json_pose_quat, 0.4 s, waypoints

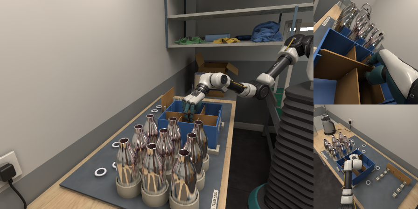R 710 -241 1016, 32 3 -95, 91 28 32, 0, tips 9 44 121, 24 49 125, 7 56 125, -10 43 56, -22 42 50. Base. Camera 1222 406 1409, -43 -83 -36, -88 48 -5
{"arm": {"position": [0.710, -0.241, 1.016], "rotation": [0.122, 0.589, 0.791, 0.109], "gripper": 0.000, "thumb": [0.009, 0.044, 0.121], "index": [0.024, 0.049, 0.125], "middle": [0.007, 0.056, 0.125], "ring": [-0.010, 0.043, 0.056], "little": [-0.022, 0.042, 0.050]}, "base": [0.000, 0.000, 0.000]}

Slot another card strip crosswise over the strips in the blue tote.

{"arm": {"position": [0.709, -0.241, 1.003], "rotation": [0.074, 0.596, 0.790, 0.125], "thumb": [0.029, 0.092, 0.081], "index": [0.016, 0.028, 0.113], "middle": [0.004, 0.021, 0.096], "ring": [-0.010, 0.044, 0.055]}}
